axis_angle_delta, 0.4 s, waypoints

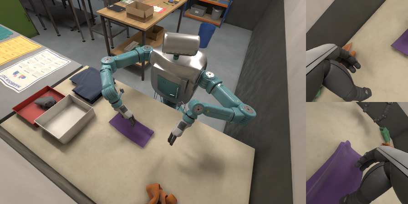R 587 -58 883, 1 1 -100, 11 99 1, 75, tips 15 2 125, 22 91 125, 4 92 125. L 545 242 930, 8 -1 -100, -99 8 -8, 50, tips 15 -14 124, 21 -79 125, 4 -79 125. Base. Camera 923 282 1684, -55 -29 -79, -54 84 7

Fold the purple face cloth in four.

right position: 0.2 0.3 0.0; rotation: -0.21 0.04 0.98 2.0; gripper: 7.6; thumb: 0.0 0.0 0.0; index: 0.0 0.0 0.0; middle: 0.0 0.0 0.0
left position: 0.1 0.3 0.1; rotation: 0.50 -0.76 0.42 0.1; gripper: 5.0; thumb: 0.0 0.0 0.0; index: 0.0 0.0 0.0; middle: 0.0 0.0 0.0
base: 0.0 0.0 0.0
